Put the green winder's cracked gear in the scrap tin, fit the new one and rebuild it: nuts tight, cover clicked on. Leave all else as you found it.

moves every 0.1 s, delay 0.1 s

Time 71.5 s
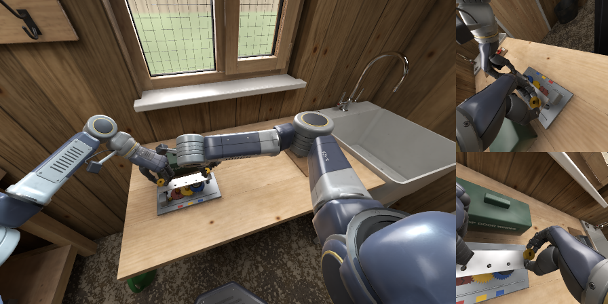C543 R479616344500600500519500598020t514528625i524565626m506563625r490540565l479539559e551562329 L440616332500600500400500505019t514471624i523436625m506438623r490460564l479460558e387577266 E482543

Ri498487495r500500497 Lm500508497r500500497l501499498
Rt503526490i497486495m500488495r500500497l501500497 Ll501499498
R501499500500487500500 L502500498500487501500r500500497l501499498
R501499500500466500500t502519494i498490497m500492497r500500497e534496495 L502500498500466501500r500499497l500500498e483501475
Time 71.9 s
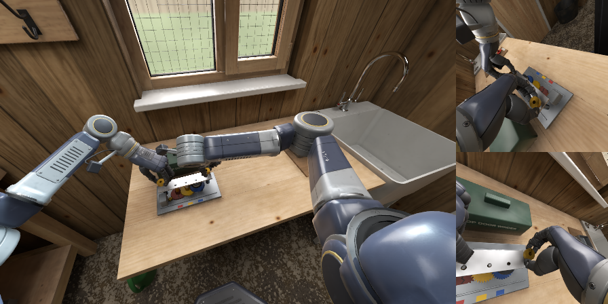C543 R479616344500600500516500599018t514530624i524564625m506562625r490540561l479539556e551562329 L440616332500600500400500503018t514471624i524437625m506439624r490460560l479460555e387577266 E482543

R501499499501454500500t503522493i498489497r500500497l500500498 L502500498500454500500
R501499499500452500500t503524492i498487496m499491496l500500498e547500489 L502500499500451500500t505476491r500499498l500500498
R501499499500454501500t503527490i497486495m499489495r500501498 L502499499500453499500
R501500499500457501500l500501498e533498488 L503499499501456499500
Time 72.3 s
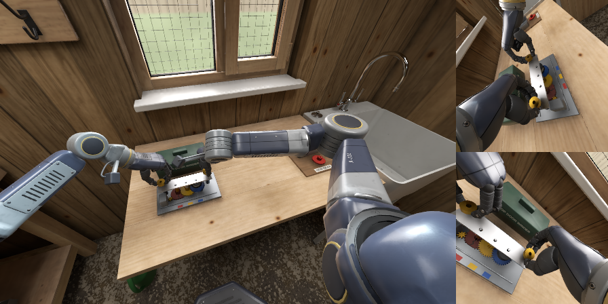C543 R479616345501600500452501588018t515530624i524565626m506562625r491540558l479539553e568561326 L439616332499600499420499440018t513471624i524437625m506438624r490459558l479460552e379576255 E482543

R501499499500460501500i498485495r499501499e523494490 L503500499501458500500t506476492r500499499l500499499e496492494
R501499498500462501500i498485495r499501499 L503499499501460500500
R501499499500462501500 L504499499500462499500
R501500499499462500500t503525491r500501499l500501499 L504500499500462499500t506476491r499499499
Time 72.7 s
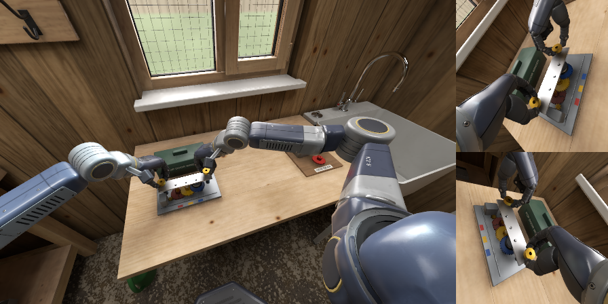C543 R479616345500600500410500544018t514531624i525565626m505562625r490541557l479540552e580561321 L439616332499600499470499405018t514471624i524437625m506439624r490458557l478459551e377573251 E482543

R501499499500462500500 L504499499501461500500
R501499498500460500500 L504499500501460500500e517497531
R501500498500457500500r500502499l500501500 L504500500501456500500e522496537
R501500498500454501500 L504499501501453500500e530499542
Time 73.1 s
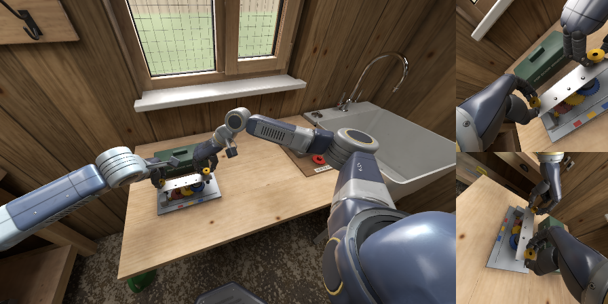C543 R479616345501600500401501486018t514531624i525565625m505562625r490542556l478541551e577570322 L439616332500600499530499405018t514471624i524437625m506439624r489458556l478458551e381572260 E482543

R501498498500467501500 L504497501501467500500e523499530
R501496498500487500500 L504496501501487500500
R502495498 L504495501
hold
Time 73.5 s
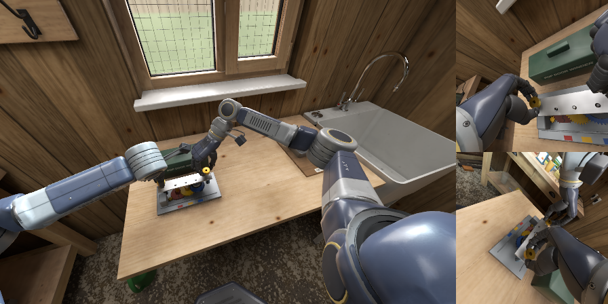C543 R478615344500600500413499450018t513531624i524564625m505562625r490543556l478542551e567572325 L439615331500600499564500423018t513471624i524437625m506438624r489458556l478458551e389570271 E482543

Lt507476492i498512496r500499500
Rt506525491i497485495 L503498501
hold
hold
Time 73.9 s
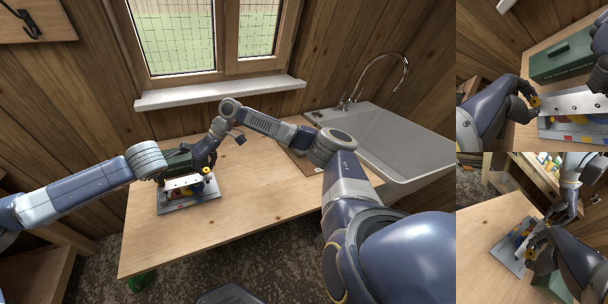C543 R479614344500600500413500450018t513531624i524564625m505562625r490543556l478542551e568571325 L439615331500600499564500423018t515470624i524436625m506439624r490457556l478458551e389570271 E482543

R503489495500502500500 L503484500
R504480492500505500500 L504473499501501499500
R505486489501510500500t504522493i497486496m501491497 L505478493501506500500t503477492m500507498
R505499485501515499500t503523492i497485495 L505491487500513500500t501478492i497514495m500506498
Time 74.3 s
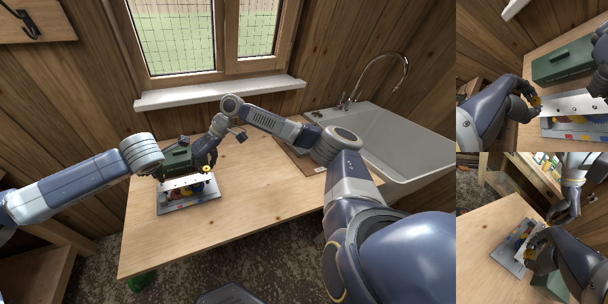C543 R479609342499600500411499455018t515530624i524565626m505562625r490543556l478542551e569570325 L440608331500600500562500422017t518470624i524435625m506439623r490457556l478458551e389568271 E482543

R505506482500518499500t503525491i497484495m500490496 L505500483500516500500
R505508481500518500500 L506505481500517500500
R506509480500517500500e522499490 L506507481500517500500t500478492
R506508480500517500500e519494491 L507508482500517499500e488508482
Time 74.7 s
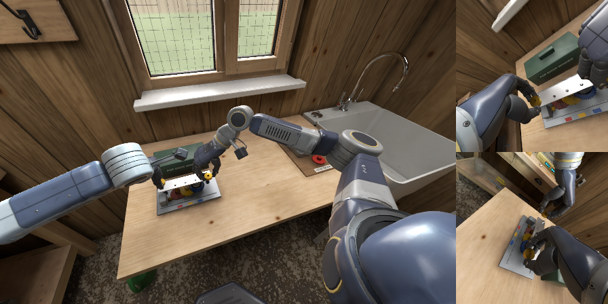C543 R482612335500600500402500480018t515530624i524565626m505562625r490543556l478542551e578570321 L443608324500600500541500409018t518470624i523435625m506439624r490457556l478458551e385569266 E482543

R506508481500517500500e517493491 L507508482500517499500e489506481
R506508481500517500500e515492491 L506507481500517500500t499478492e489505480
R506509480500518500500e513493492 L506508481500518500500
R506509481500518500500e509490494 L506508482500518500500
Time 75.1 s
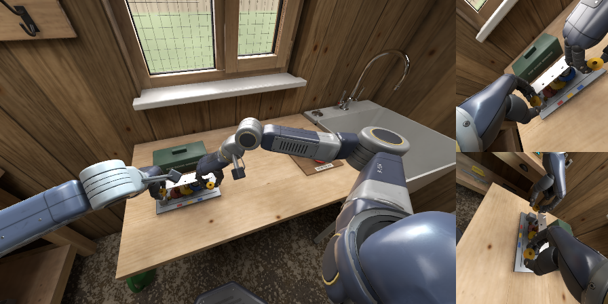C543 R484615326500600500400500506018t515530624i524565626m505562625r490543556l478542551e586565317 L445610316500600500515500401018t517469624i523435625m506439624r490457556l478458551e379570257 E482543

R505509482500517500500 L506508483500517500500
R505511483500517500500 L506509484500517499500
R504513485500516501500 L505511486500517499500
R503517487499514501500 L504513487500516500500
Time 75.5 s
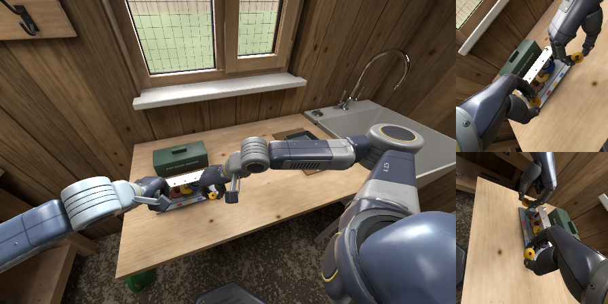C543 R486618320501600501404500529018t515530624i524565626m505562625r490543556l478542551e590561315 L448613310500600500491500400018t516469624i523435625m506438624r490457556l478458551e375574248 E482543

R503523490499508500500 L504517487500513500500e497507482
R503526492 L505522488500509500500t500479492i499514495e498510485
R502522496 L504527491e501516489
R501514498t502525491i497484494 L502528493e502517490
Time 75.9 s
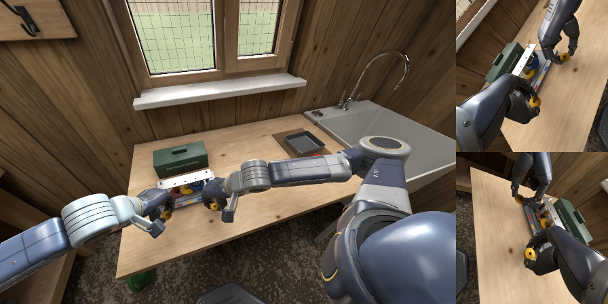C543 R488630315500600499409500541018t515530624i524565626m505562625r490543556l478542551e590569314 L450623304500600500471500404018t515469624i523435625m506438624r490457556l478458551e374578240 E482543

R500506499 L501522496500500500500
R500502499 L500514498
L500507499
hold
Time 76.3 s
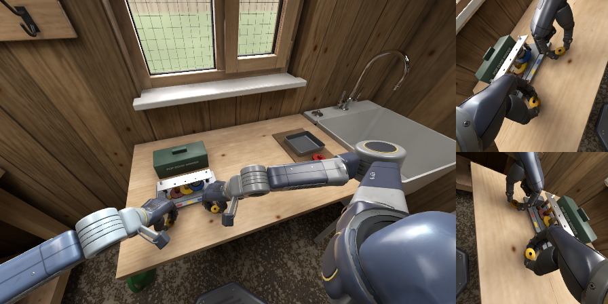C543 R488633315500600499409500541018t515530624i524564626m505562625r490543556l478542551e590572314 L450632303500600500471500404018t514470624i523436625m506438624r490457556l478458551e375584236 E482543

hold
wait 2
Rt501513496i499492498m501495498 Lt501489497i499506498m500504498
R500500500501501500500t500499500i500499500m500499500 L500501499t501500500i500501500m500501500
Rt500499500i500502500m500501500 Lt500501500i500498500m500499500
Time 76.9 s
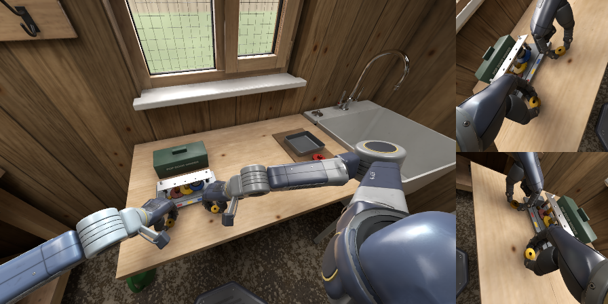C543 R488633315500600500409500541019t514530624i524565626m505562625r490543556l478542551e589572314 L450632303500600500471500404019t514470624i523436625m506438624r490457556l478458551e375585236 E482543

R500500499500500500500t500498500i499503500m499503500 L500499500t500502500i500497500m500497500
R501499499t500498500i499504500m500504500 Lt500503500i500496500m500495500
R501496499t500493500i500508500m500509500r500499502l500499501 L501496499t500507500i500492500m500491500r500501502l500501501
R501481500t501492500i500508500m501509500r500496503l501497503e501484502 L501483499i500494501m500492501r500500504l500501504
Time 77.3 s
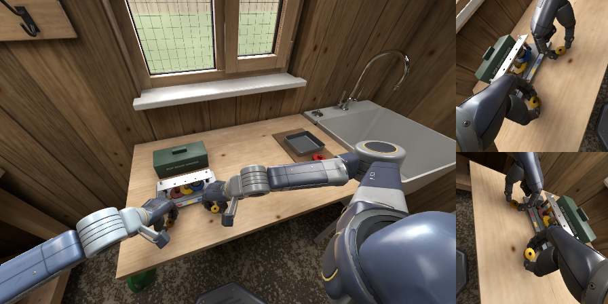C543 R488632315500600500409500542025t514526624i523569626m505565625r490543556l478542551e589572314 L450632303500600500471500404026t514474624i524432625m506434624r490457556l478458551e375585236 E482543

R504467503500501500500t501497500i500501500m501504500r500499505l500499504e505474500 L501470500i500497500m500495501r500501504l500501503
R515465514500505500500t501499500i500499500m501502500r500499504l500499503e514471491 L502461505t501510500i500492500m500490500r501503504l501501505
R526469525500509500500r500501505l500501504 L504458511500499500500i500492500m500491500r500502504l501501504
R532472531500511500500r500499505l501499505 L506469516500492500500r500502504l501501504e505480530
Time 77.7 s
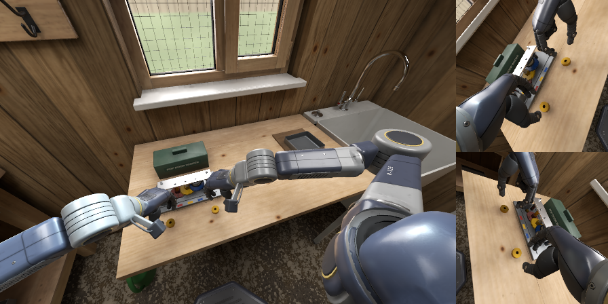C543 R492619320500600500412500547036t515521624i523572626m506572625r490541561l478540555e593563313 L451618305500600500471500404044t515483624i524424625m506424625r490460561l478460556e374578241 E482543

R534473533500511500500r500499504 L507482521500486500500r500500502
R533474533500511500500r500500502 L508491526500483500500r500500502
R532475532500511500500r500500501 L508495529500482500500l500500501
R527479527500510500500e509490485 L509497531501483500500r500500502
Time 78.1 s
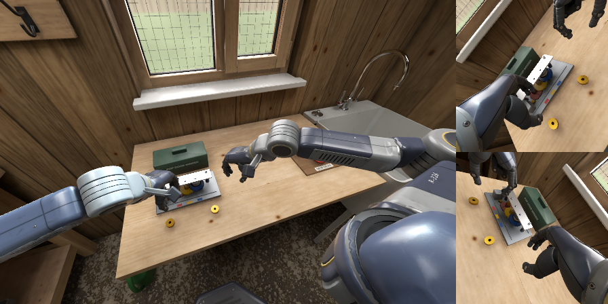C543 R507607335500600500421500561036t515521624i523572626m506572625r490540565l479539559e603556301 L454611315500600499492499400053t515487624i524419625m506419625r490460565l479461559e378572255 E482543

R520485519500507500500 L509499531501483500500
R510491510500504500500 L509499531500483500500e525493533
L509500531500483501500e526492531
L507504526501486501500e523497524
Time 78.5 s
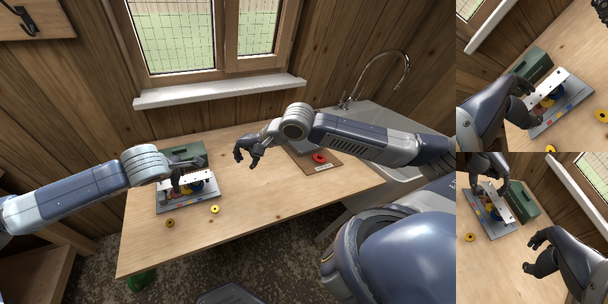C543 R514602342499600500427500568036t515521624i523572626m506572625r490540566l479539559e607553296 L457610328501600499515499401054t515488624i524419625m506419625r490460566l478461560e389569271 E482543

L505508518501489500500
L502505509
hold
L500500498500500500500
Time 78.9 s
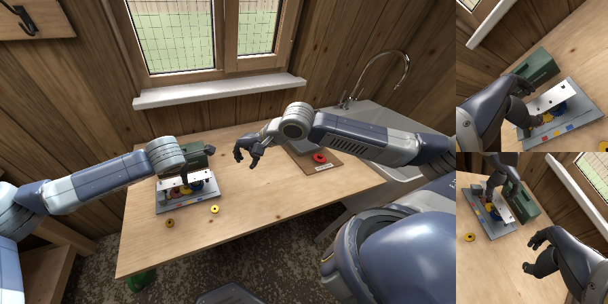C543 R514602342500600500427500568036t515521624i523572626m506572625r490540566l479539559e607552296 L460612337500600500532500405054t515488624i524419625m506419625r490460566l478461560e396569279 E482543

L500500498
R500500499
hold
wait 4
R498499499 L499499499
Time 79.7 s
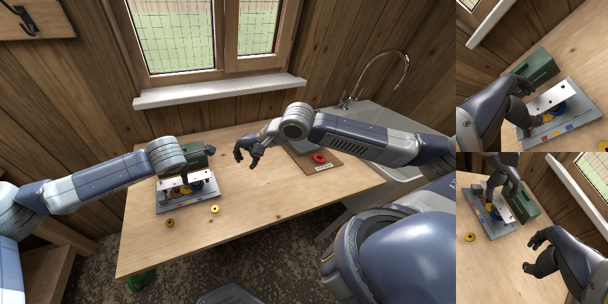C543 R514602342500600500427500568036t515521624i523572626m506572625r490540566l479539559e607552296 L460612337500600500532500405054t515488624i524419625m506419625r490460566l478461560e397569279 E482543

hold
hold
hold
L497504497
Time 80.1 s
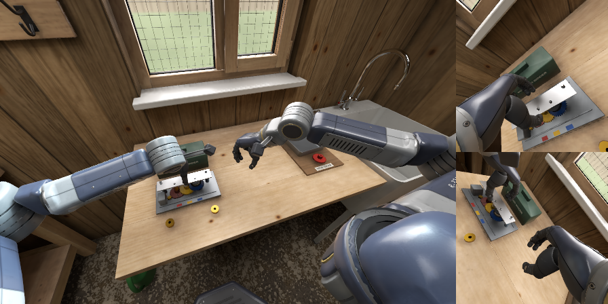C543 R514602342500600500427500568036t515521624i523572626m506572625r490540566l479539559e606552296 L460612337500600500532500405054t515488624i524419625m506419625r490460566l478461560e396569279 E482543

L496508495
L497510496
L498509498t500495500i500504500m500504500
L499506499t500487500i500512500m500512500
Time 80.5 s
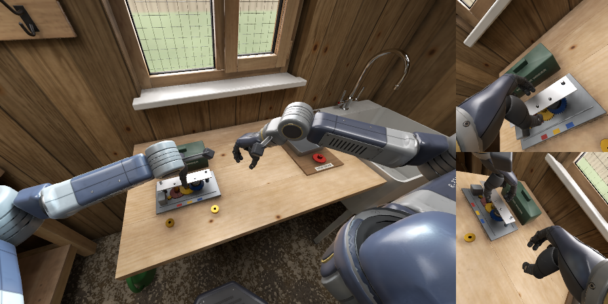C543 R514602342500600500427500568036t515521624i523572626m506572625r490540566l479539559e606552296 L459615336500600500532500405054t515488624i524419625m506419625r490460566l478461560e395570278 E482543

L499503499i500512500
Lt500490500i500512500m500512500
Lt500498500i500501500m500501500
L500500499t501488497i499504498m500504498r500499498l501500498
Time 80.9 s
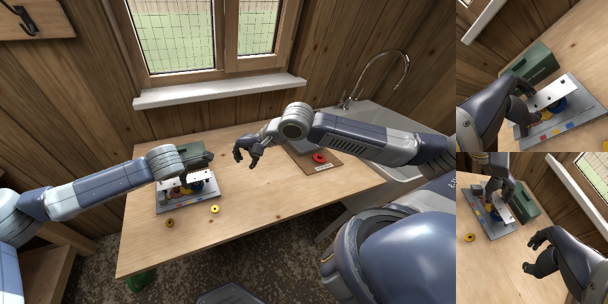C543 R514602342500600500427500568036t515521624i523572626m506572625r490540566l479539559e606552296 L458617336500600500532500405037t515480624i524428626m507428625r490460566l478461560e395572277 E482543

Lt502478494i498508497m499508496r500500497
Lt502476493i499511497m499510496l501500497
Lt502476494i499513498m499512497r500500497
L500493499m500512496r500500497l501500497
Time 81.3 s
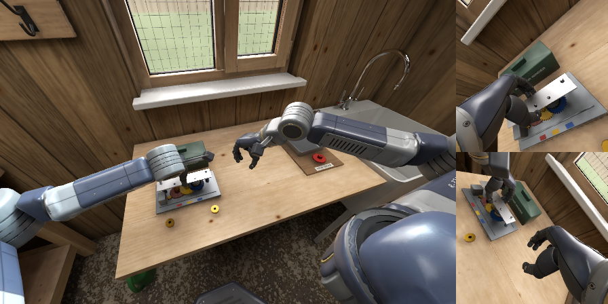C543 R514602342500600500427500568036t515521624i523572626m506572625r490540566l479539559e606552296 L458617336500600500532500405035t515478624i524428625m506428625r490460563l479461557e395572277 E482543

L500483499i499513497r500500497
L500476499r500500497l500500498e500487502
L499474498r500500497l500500498e500483502
L503479490
